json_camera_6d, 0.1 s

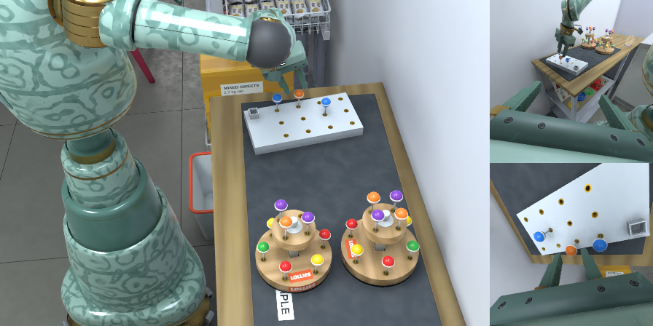R 127 -194 1517, 37 55 75, -92 29 25, 36. L -222 -401 1612, 73 66 -19, -68 68 -28, 110. Base. Camera 1095, -6 -68 -73
{"right": {"position": [0.127, -0.194, 1.517], "rotation": [0.081, 0.785, -0.615, -0.925, 0.289, 0.247], "gripper": 0.036}, "left": {"position": [-0.222, -0.401, 1.612], "rotation": [0.053, -0.333, -0.942, -0.681, 0.677, -0.278], "gripper": 0.110}, "base": [0.000, 0.000, 0.000]}

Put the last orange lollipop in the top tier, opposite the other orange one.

{"right": {"position": [0.129, -0.191, 1.521], "rotation": [0.080, 0.785, -0.615, -0.925, 0.289, 0.247], "gripper": 0.036}, "left": {"position": [-0.222, -0.401, 1.612], "rotation": [0.053, -0.333, -0.942, -0.681, 0.678, -0.278], "gripper": 0.110}, "base": [0.000, 0.000, 0.000]}
